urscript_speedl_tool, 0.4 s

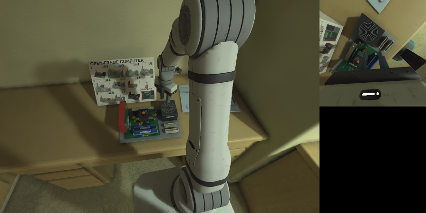R 29 568 524, 0 100 0, 73 0 -68, 32. Camera 778, 0 77 64, 100 0 0

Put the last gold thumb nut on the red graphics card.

speedl(in_tool([0.188, 0.129, 0.008, 0.00, -0.01, 0.71]), a=5)
rq_move(182)
